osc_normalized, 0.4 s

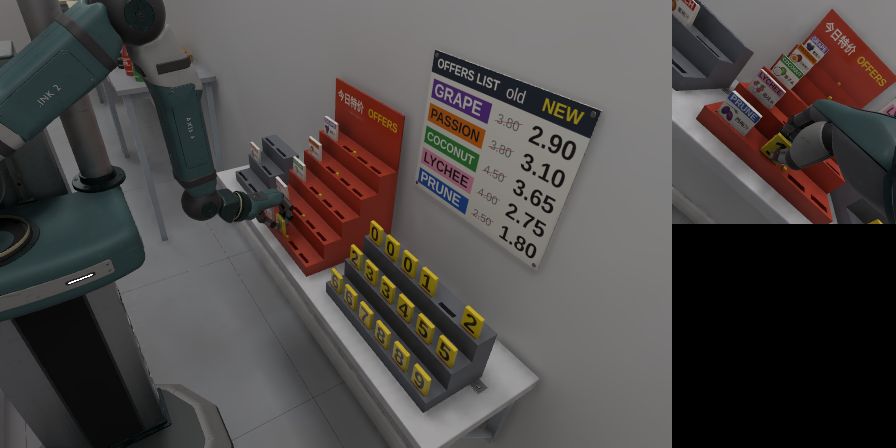R -30 514 60, -7 39 -92, -11 91 40, 7, tips 16 37 125, 24 60 126, 6 58 126. Base. Camera 759 175 688, -68 43 -60, 52 85 2

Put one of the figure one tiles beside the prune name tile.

[0.015, -0.013, 0.137, 0.000, 0.000, 0.000, 0.55, 0.001, -0.044, 0.001, -0.002, 0.026, 0.001, -0.003, 0.044, 0.002, 0.000, 0.000, 0.000]
